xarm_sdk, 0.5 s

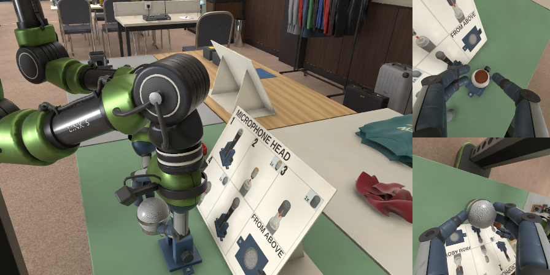R 347 -334 268, -27 47 -84, -40 74 54, 43, tips 0 -32 144, 12 28 146, -12 29 146. L 403 -169 198, 39 -48 -79, -77 -64 0, 40, tips 0 28 145, 12 -28 146, -12 -29 146. Base. Camera 333 -773 632, 19 86 -46, 98 -21 1
right.set_servo_cartesian([346.8, -333.6, 268.4, 147.2, -0.6, -151.0])
right.set_gripper_position(291)
right.move_thumb(0.0, -31.7, 144.5)
right.move_index(11.5, 28.4, 145.8)
right.move_middle(-11.5, 28.8, 145.9)
left.set_servo_cartesian([403.2, -169.3, 198.4, 180.0, -38.1, -50.3])
left.set_gripper_position(266)
left.move_thumb(0.0, 28.1, 145.2)
left.move_index(11.5, -27.9, 146.4)
left.move_middle(-11.5, -29.1, 146.3)
base.move(0.0, 0.0, 0.0)

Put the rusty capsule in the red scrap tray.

right.set_servo_cartesian([346.6, -333.5, 268.6, 147.2, -0.6, -151.0])
right.set_gripper_position(192)
right.move_thumb(0.0, -3.6, 135.5)
right.move_index(11.5, 8.0, 139.4)
right.move_middle(-11.5, 8.2, 139.7)
left.set_servo_cartesian([403.0, -169.0, 198.4, 180.0, -38.2, -50.2])
left.set_gripper_position(83)
left.move_thumb(0.0, 13.5, 145.3)
left.move_index(11.5, -13.0, 146.5)
left.move_middle(-11.5, -14.0, 146.5)
base.move(0.1, 0.0, 0.0)
